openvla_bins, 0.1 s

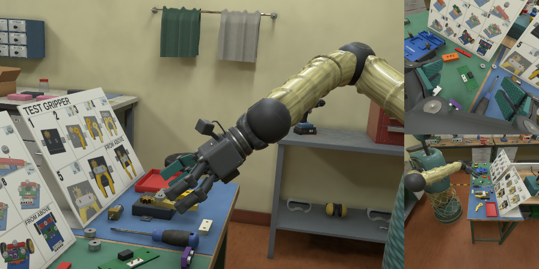R -62 108 808, -81 58 -2, -16 -19 97, 112. Base. Camera 428, 6 -97 -22

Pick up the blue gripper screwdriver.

131 125 134 127 140 132 255 128 128 128
